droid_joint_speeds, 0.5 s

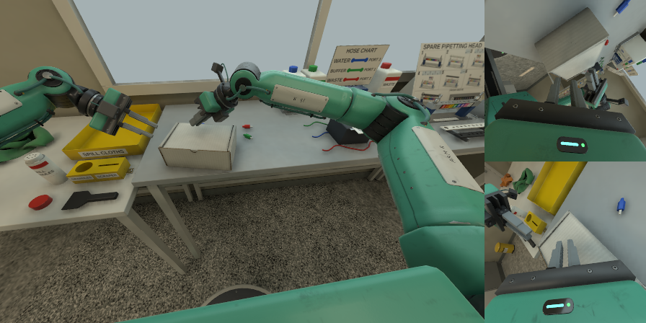R joints 95 28 -81 100 -85 50 34, 613 73 122, 24 73 -64, 68 -59 -43, 10. L joints 96 59 -84 98 -39 70 74, 571 197 130, -9 -82 -57, 66 -47 58, 21. Torso joints 477. Base. Head -8 44. Camera 137 -10 392, 71 -10 -70, -14 -99 0

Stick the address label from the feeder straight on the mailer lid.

[0.05, 0.68, -0.03, 0.53, -0.18, 0.02, -0.36, 0.92, 0.29, -0.58, -0.19, -0.55, -0.29, 0.41, 0.01, 1.00, 0.000, 0.000, 0.000, 0.000, 0.00, 0.00]
